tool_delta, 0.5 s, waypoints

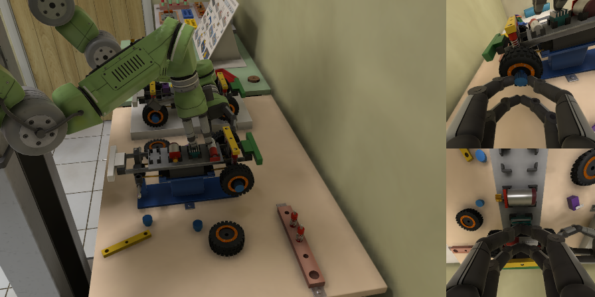R -55 506 742, 17 99 3, -17 0 99, 0, tips 19 -4 144, 18 5 144, -18 5 146, -18 -4 146. L 2 592 874, 28 42 -86, -94 31 -15, 16, tips 19 16 147, 18 -16 145, -18 -6 144, -18 6 144. Base. Camera 670, 0 58 81, 100 0 0

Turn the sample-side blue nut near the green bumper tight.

R503499509500500500500t500528481i500459469m500458467r500542466 L504490498515491575486t500497499i500504499m500502499r500498499 B500500500
